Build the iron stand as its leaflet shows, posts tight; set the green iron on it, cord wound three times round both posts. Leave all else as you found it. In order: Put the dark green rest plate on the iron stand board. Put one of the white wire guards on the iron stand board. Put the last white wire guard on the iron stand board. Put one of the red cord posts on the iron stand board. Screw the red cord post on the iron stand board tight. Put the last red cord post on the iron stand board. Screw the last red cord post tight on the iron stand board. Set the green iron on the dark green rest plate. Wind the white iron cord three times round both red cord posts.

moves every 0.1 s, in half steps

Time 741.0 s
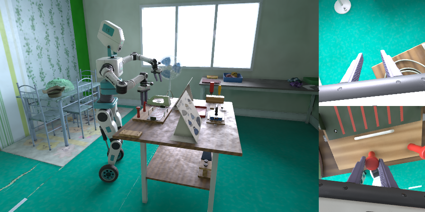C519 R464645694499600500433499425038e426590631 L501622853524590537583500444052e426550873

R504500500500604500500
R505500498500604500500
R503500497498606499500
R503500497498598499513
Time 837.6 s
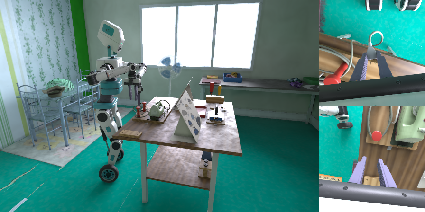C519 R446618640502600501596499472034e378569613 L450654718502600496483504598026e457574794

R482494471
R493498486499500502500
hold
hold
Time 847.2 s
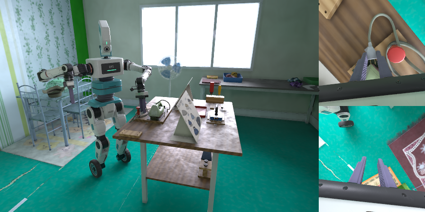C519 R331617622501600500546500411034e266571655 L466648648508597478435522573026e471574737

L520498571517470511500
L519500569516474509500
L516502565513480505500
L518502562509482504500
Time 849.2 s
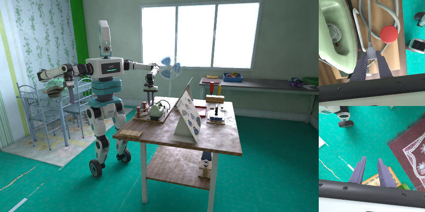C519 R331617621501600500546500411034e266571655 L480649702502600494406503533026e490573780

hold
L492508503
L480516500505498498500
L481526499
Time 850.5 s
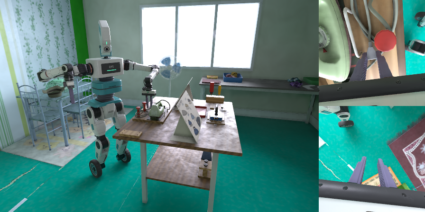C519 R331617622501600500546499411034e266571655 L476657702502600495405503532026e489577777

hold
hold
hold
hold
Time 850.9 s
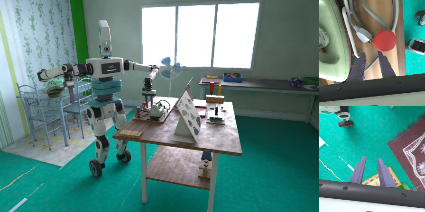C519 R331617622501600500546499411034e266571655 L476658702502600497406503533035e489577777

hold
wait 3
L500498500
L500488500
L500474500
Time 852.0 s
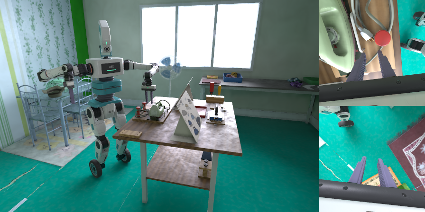C519 R331617622501600500546500411034e266571655 L476645702503600496406504533035e490572777

L498442499
L499442497500500500525
L494442493
L486442486
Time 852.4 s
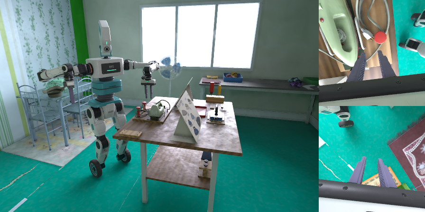C519 R331617622501600500546499411034e266571655 L475631701503600496406504533035e490566777

L472442473
L460442461
L451444451e483466437
L446448447e478466432
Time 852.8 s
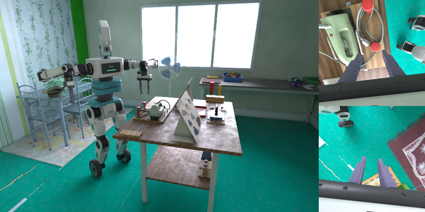C519 R331617622501600500546499411034e266571655 L466618692503600496406504533060e488560767

L444448446e474468433
L444448446
L446450447
L452456454
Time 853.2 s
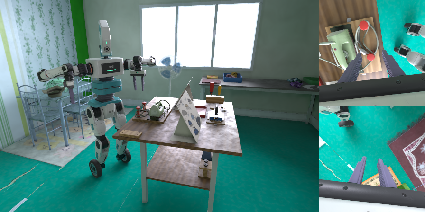C519 R331617622501600500546500411034e266571655 L454607680503600497406503533060e481553752

L466468466
L478480480
L491492490
L497498497
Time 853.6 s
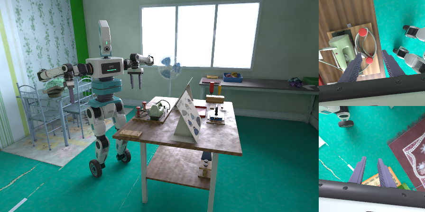C519 R331617622501600500546499411034e266571655 L450603676502600496406503533060e477550746

hold
hold
L507512499500498500464
L513528499
L522550499502498501500
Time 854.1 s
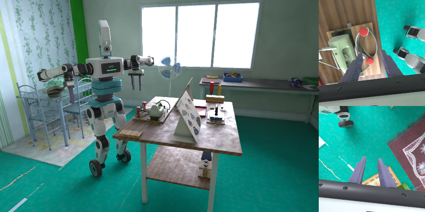C519 R331617622501600500546499411034e266571655 L452607676502600497405503532043e478552746

L531570498504498502500
L538582497504496502500
L538586497501496503500
L538584498501496503500
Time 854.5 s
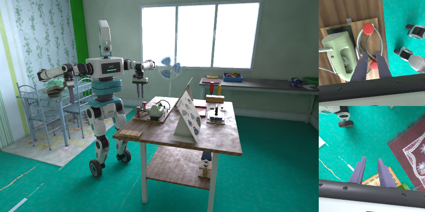C519 R331617622501600500546499411034e266571655 L460625675500600499404501529024e480561747

L534576497502496501500
L525554497
L513532499500498500500
L508516501
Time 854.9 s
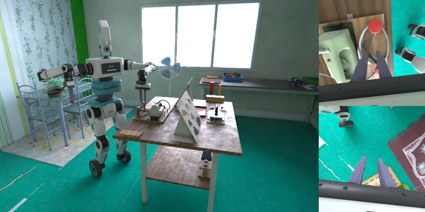C519 R331617622501600500546499411034e266571655 L464636675500600500404500527024e480567748

hold
L501500498
hold
hold
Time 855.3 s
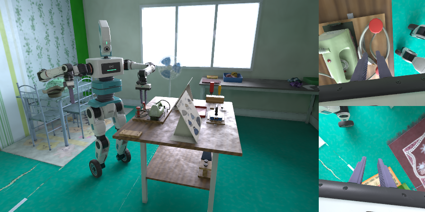C519 R331617622501600500546499411034e266571655 L465636675500600500404500527024e480567748

L499508497
L499520497
L499536493
L499546491
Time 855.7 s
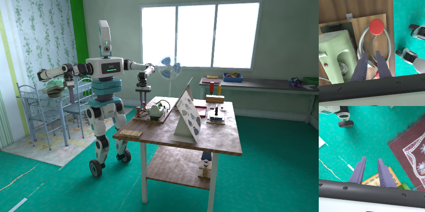C519 R331617622501600500546499411034e266571655 L465641674500600500404500527024e479569747

L499548491
L500546494
L499542497
L501536498
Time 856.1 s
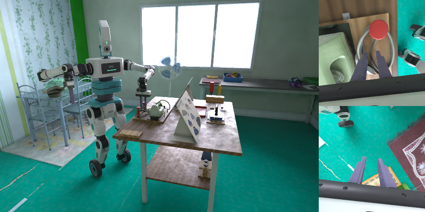C519 R331617622501600500546499411034e266571655 L465652672500600500404500527024e478574745

L500528500
L498522499
L500512500
hold
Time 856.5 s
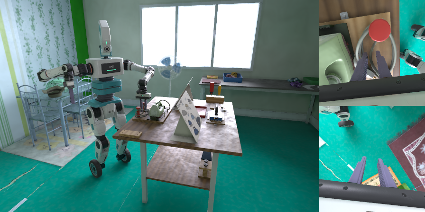C519 R331617622501600500546499411034e266571655 L465656672500600500404500527024e477577745

hold
L500500500498500499476
hold
hold
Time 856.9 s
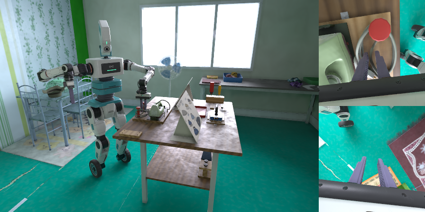C519 R331617622501600500546499411034e266571655 L465656672501600499404501527010e478577746

hold
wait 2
L498500499
L491500501497500503500
L483500504492500503500
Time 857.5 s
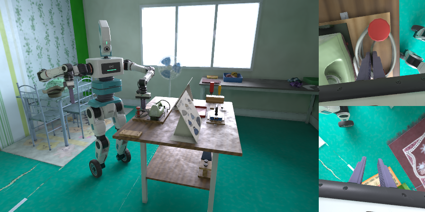C519 R331617621501600500546500411034e266571655 L464656672500600498404500527007e478577746

L474500506488500504500
L466500508485500505500
L466500509484500506500
L466500508482500507500
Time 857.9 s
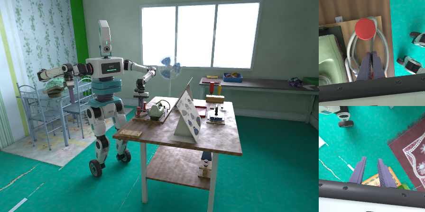C519 R331617622501600500546500411034e266571655 L458656674497599488404501527007e482578753

L467500506482500506500
L469500507484500506500
L469500507484502506500
L471500507482502506500
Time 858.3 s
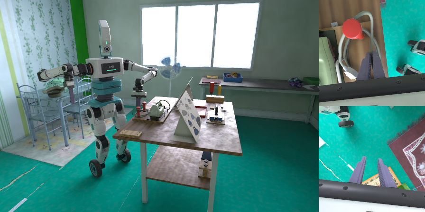C519 R331617622501600500546500411034e266571655 L452655675494597476404500527007e485581761

L471502507483500504500
L474504506485500505500
L472506505487500505500
L471506507488500504500e504510521
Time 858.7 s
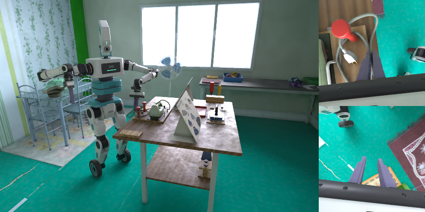C519 R331617622501600500546500411034e266571655 L445656677490593465404501527007e486584767

L474504506490500504500e503504514
L481504505492500503500e501508513
L488504504
hold
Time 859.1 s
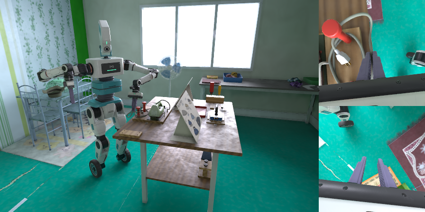C519 R331617622501600500546499411034e266571655 L440657678489590458404500527007e486585770

hold
L500500500500500500512
hold
hold
hold
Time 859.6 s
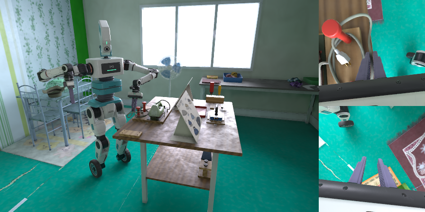C519 R331617622501600500546500411034e266571655 L440657678489590458404500527009e486585770

hold
hold
L500500500
hold
L500498500
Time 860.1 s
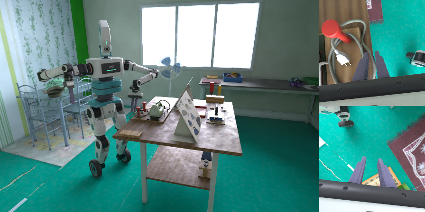C519 R331617622501600500546500411034e266571655 L440657678489590458404500527019e486585770

L500488500
L500472500
L500454500
L500440500
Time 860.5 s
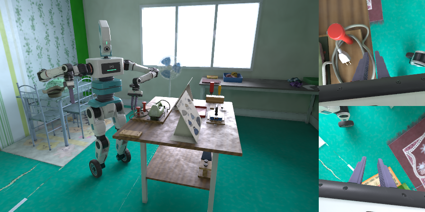C519 R331617622501600500546500411034e266571655 L440651678489590458404500527019e487583770

L500432500
L500432500500500500527
L505438498504496502500
L512448496506488502500e501464487
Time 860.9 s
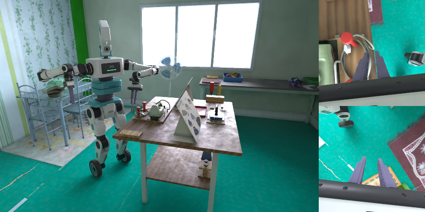C519 R331617622501600500546500411034e266571655 L441637678489590459403500526019e488576770

L518466494508482501500
L524488495511480500500
L525498493513478501500
L525498493513476499500
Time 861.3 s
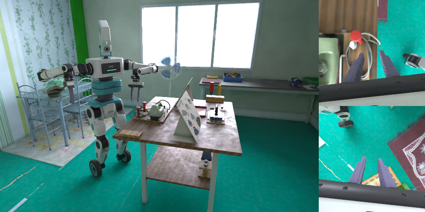C519 R331617622501600500546499411034e266571655 L445632677494593465401498511046e487571765

L526498496513476499500
L525498497513476501500
L526498496511476500500
L526498496512476498500
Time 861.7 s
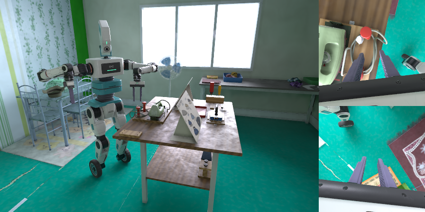C519 R331617622501600500546499411034e266571655 L451632676499596473400497492046e486569761

L526498496513476499500
L524498495513476501500
L524498495513478501500
L523496497511478500500
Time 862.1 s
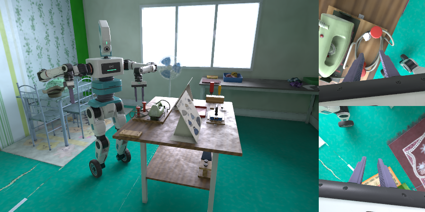C519 R331617622501600500546499411034e266571655 L457631675503599483404498474046e484567755

L517496496509482499500
L512498498505490498500
L506500500503496499500
hold
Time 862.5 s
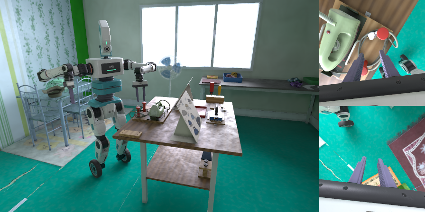C519 R331617622501600500546499411034e266571655 L459631675504599488406500465046e483566753

hold
hold
B501500505
B502500519
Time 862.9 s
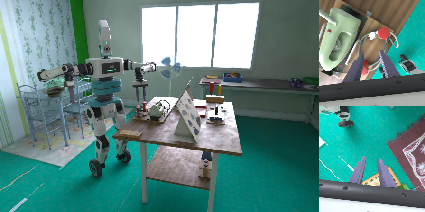C519 R333617621501600500547499412034e267571654 L460631676505599488407500464046e483566753

R503500499 B503500537
B504500550
B505500553
R502500501 L502500501 B504500547
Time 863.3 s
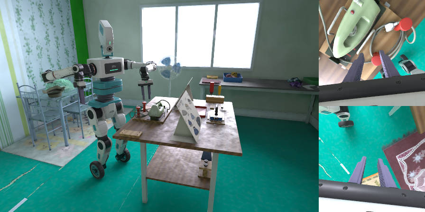C519 R352617617501600500558500419034e283571641 L471631688506599489412500452046e483566769

L500500500 B503500532
R497500501
R496500500 L496500498
hold
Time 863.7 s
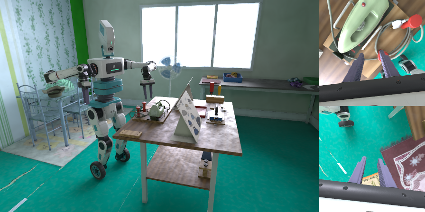C519 R359617617501600500563500422034e290571636 L475631694507599489415500447046e482567775

hold
hold
R511500505500508500506 L502496512
R525502508499520497500 L504488528
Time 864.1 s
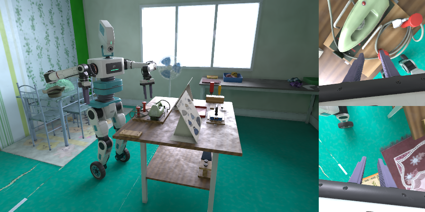C519 R361617617501600500559499419034e290570636 L475630695507599489415500447046e483566776

R549502518500536496500 L508478553
R572502526499550493500 L511472576500502500500
R587502530499562493500 L516474596502508501500
R595504533499570491500 L519480610504512502500
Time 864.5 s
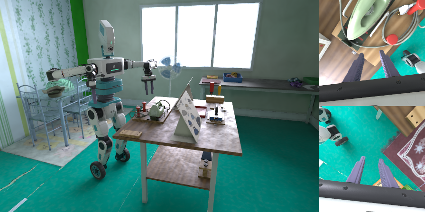C519 R377618623505600498522496403040e298565630 L478625713507599489413500451046e485564791

R598504535498572490500 L520492617504520502500
R598502535498574490500 L521504621506528502500
R596502534498574488500e586462471 L522514624507532503500
R597502532498572488500 L522520622507534503500
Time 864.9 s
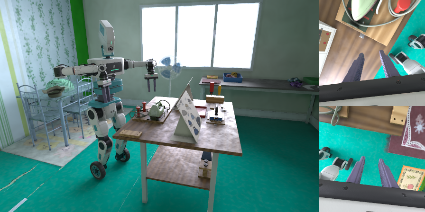C519 R399619630509599492467495406040e317557622 L483626740504600491405501470046e482565817

R597502532496572488500 L522520622508536501500
R596504534496574490500 L522518622508534501500
R594506535496574490500 L522518622506534502500
R590506538494570489500e618468513 L524518623506534502500
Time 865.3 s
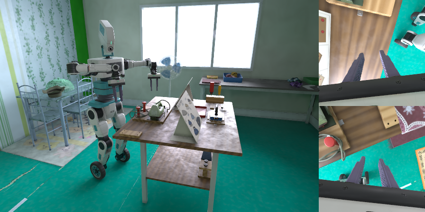C519 R420620638509598483422496438040e342551619 L488630767501600494400501496046e470566841

R580508536490566492500e615474520 L522518622508536501500
R573508533488560493500e610486527 L522518618508534501500
R568510535488556493500e606490536 L520516606506530500500
R563510535488554493500e602492545 L518514592504526500500
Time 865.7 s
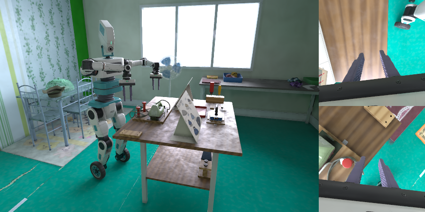C519 R436622646503596472402497479040e367546625 L492634792500600498402501521046e455566856

R561512536487554495500e599496553 L514510564504520502500
R560514538487554495500 L508506538504512502500
R560514538484552496500 L504502517
R557514539484552496500
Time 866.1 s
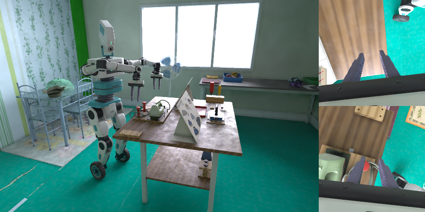C519 R449625654492592462402499520040e390547639 L494635799500600500404500528046e450565860

R558514542485554494500
R558514542487552495500 L500500500
R557514541487550495500
R551516539487548495500
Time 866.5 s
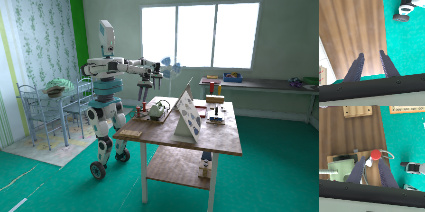C519 R462628664478589459418506557040e407553659 L494635799500600500404500528046e450565860

R543526531489540495500
R533540520492530494500
R517552505495518496500
R504558495
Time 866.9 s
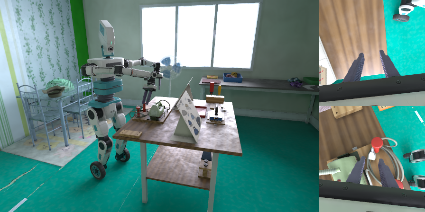C519 R467638668472587460431511572040e415564676 L494635799500600500404500528046e450565860

R499550493
R498534495498500499500
R500516496
R501506498
